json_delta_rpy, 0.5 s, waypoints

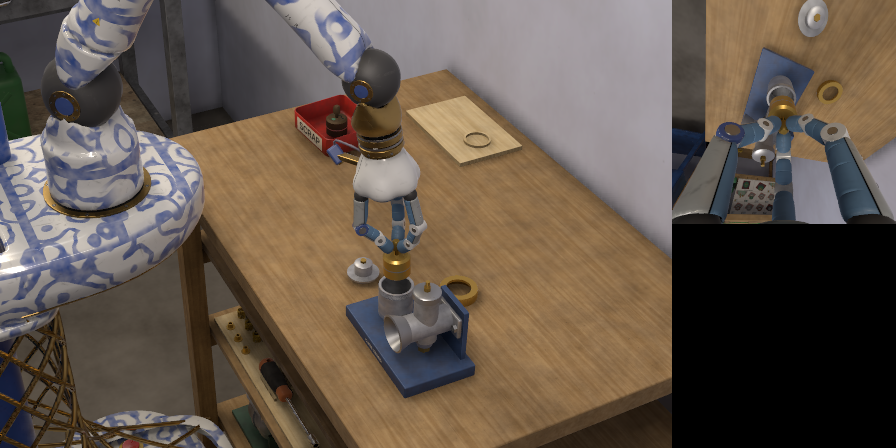R 385 -335 156, 12 -11 -99, 98 -14 13, 8, tips 0 -12 146, 10 5 145, -10 5 145. Base. Camera -232 -1397 1094, 36 72 -60, 90 -45 0

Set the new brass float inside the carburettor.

{"arm": {"position": {"x": 0.9, "y": -0.1, "z": -37.3}, "rotation": {"roll": 0.4, "pitch": 1.1, "yaw": 0.0}, "grip": 0.00, "thumb": {"thumb_x": 0.0, "thumb_y": 8.5, "thumb_z": -4.4}, "index": {"index_x": -10.3, "index_y": -7.5, "index_z": -6.9}, "middle": {"middle_x": 9.7, "middle_y": -4.9, "middle_z": -5.7}}, "base": {"forward": 0.0, "left": -0.1, "turn_left": 0.0}}
